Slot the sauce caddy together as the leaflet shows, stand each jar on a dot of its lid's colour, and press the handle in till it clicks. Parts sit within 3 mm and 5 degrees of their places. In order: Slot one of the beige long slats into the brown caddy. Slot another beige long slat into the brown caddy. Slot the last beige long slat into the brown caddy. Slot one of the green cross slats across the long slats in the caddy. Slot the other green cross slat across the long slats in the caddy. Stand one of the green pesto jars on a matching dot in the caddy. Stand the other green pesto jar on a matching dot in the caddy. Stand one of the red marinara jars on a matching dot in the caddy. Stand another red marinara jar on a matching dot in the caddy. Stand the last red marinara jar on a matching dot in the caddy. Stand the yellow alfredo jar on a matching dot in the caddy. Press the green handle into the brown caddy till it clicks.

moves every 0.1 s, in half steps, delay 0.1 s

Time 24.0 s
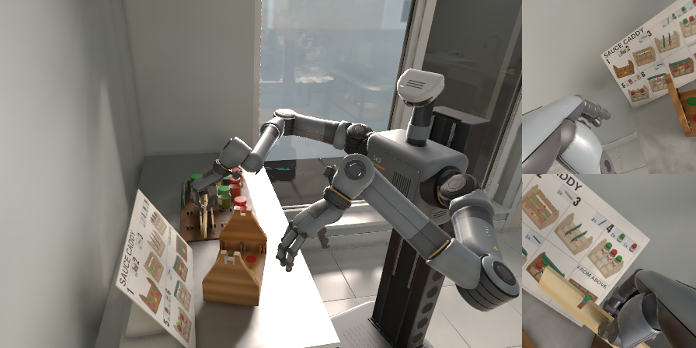C526 R456650494500600500401500484001t517537623i524555625m506554624r487542557e523603582 L526625410500600500590500544096t517513622i529394623m506393625r482393621e618624387

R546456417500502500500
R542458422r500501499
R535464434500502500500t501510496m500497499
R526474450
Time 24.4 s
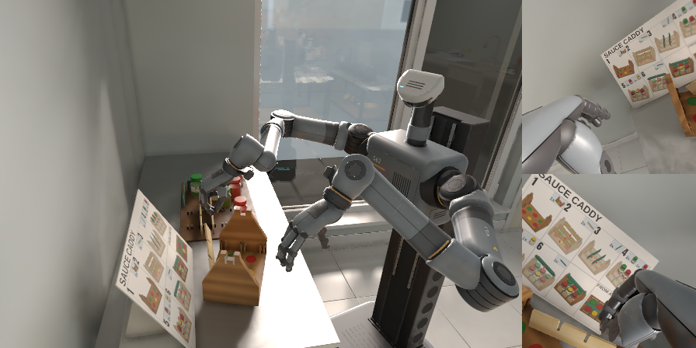C526 R466640476500600500401500485000t517543622i524553624m506550622r486543556e519601569 L526625410500600500590500544096t517513622i529394623m506393625r482393621e617624387

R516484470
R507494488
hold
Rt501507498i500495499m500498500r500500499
